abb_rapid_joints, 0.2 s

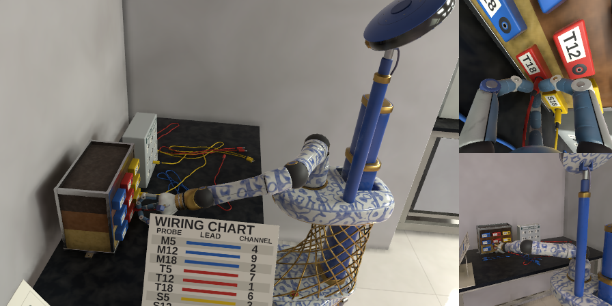R joints -62 80 -68 74 1 3 133, 794 228 52, 93 -17 -32, 0 -88 48, 10, tips 0 -13 132, 13 7 132, -10 6 132. Torso joints 468. Base. Camera 710 1411 990, -17 -85 -50, -99 15 7
MoveAbsJ [-61.8,79.6,-67.7,74.2,0.5,2.8,133.2], vmax, fine, tool0;
g_MoveTo 10.1;
Set_thumb [0.0,-12.5,132.2];
Set_index [12.6,7.0,132.4];
Set_middle [-10.4,6.4,132.1];
Set_torso [467.8];
Set_base [0.0,0.0,0.0];

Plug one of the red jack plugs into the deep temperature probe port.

MoveAbsJ [-61.7,79.6,-67.6,74.2,0.5,2.8,133.1], vmax, fine, tool0;
g_MoveTo 0.0;
Set_thumb [0.0,-3.1,124.8];
Set_index [-3.1,-1.9,120.6];
Set_middle [3.0,-1.6,120.9];
Set_base [0.2,0.0,0.0];
